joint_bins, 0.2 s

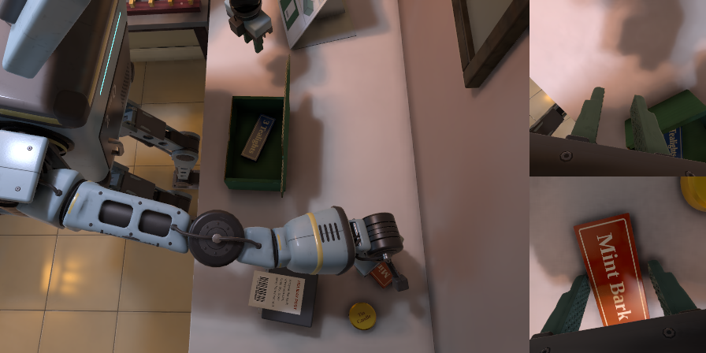R joints 93 13 -81 27 70 -73 61, 680 -281 15, 10 -12 -99, -71 -71 1, 63. L joints 107 54 -94 133 83 -86 125, 355 213 142, 0 1 -100, 73 -68 0, 30. Torso joints 455. Base. Camera 524 -400 1005, -11 29 -95, 99 10 -9

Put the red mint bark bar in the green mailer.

128 128 128 128 128 128 129 147 128 128 128 128 128 128 128 69 128 128 128 128
